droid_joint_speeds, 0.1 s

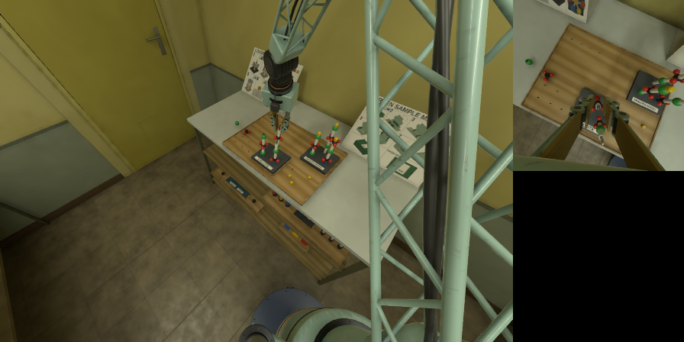R joints -35 38 105 -19 27 53, 731 433 199, 24 -1 -97, -3 -100 0, 26. Torso joints 163. Base. Camera 47 241 784, 54 25 -80, 42 -91 0

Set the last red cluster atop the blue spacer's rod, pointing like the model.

[0.00, -0.15, -0.11, 0.14, 0.25, -0.17, 0.85, 0.000, 0.000, 0.000, 0.00]
